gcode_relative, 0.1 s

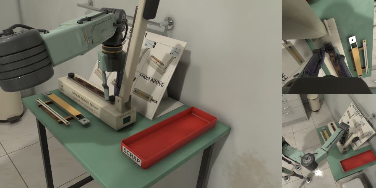R 677 -323 99, 0 0 -100, -71 70 0, 24. Base. Camera 11 -690 477, 83 33 -44, 39 -92 5

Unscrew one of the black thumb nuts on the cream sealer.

G91 G1 X0.0 Y0.0 Z0.0 A0.0 B0.0 C10.4 S11.0
